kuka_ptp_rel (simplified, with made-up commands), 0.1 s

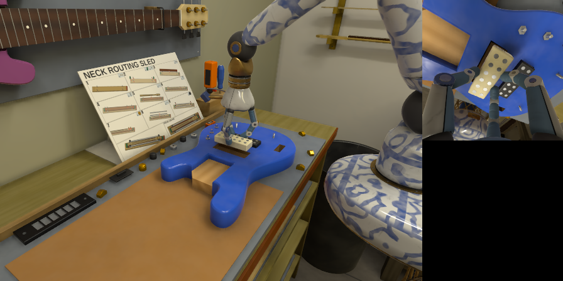R joints -30 27 -21 107 12 49 91, 490 102 100, 1 0 -100, 3 -100 0, 37, tips 0 -34 147, 17 14 144, -17 14 144. Torso joints 591. Base. Camera 135 755 459, 50 -74 -45, -82 -57 3

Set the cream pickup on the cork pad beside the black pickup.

PTP_REL {A1 0.06, A2 0.18, A3 0.08, A4 0.21, A5 0.12, A6 -0.40, A7 -0.10}
GRIP(21.7)
SET_index({index_x -1.4, index_y 0.7, index_z -0.5})
SET_middle({middle_x 1.4, middle_y 0.8, middle_z -0.5})
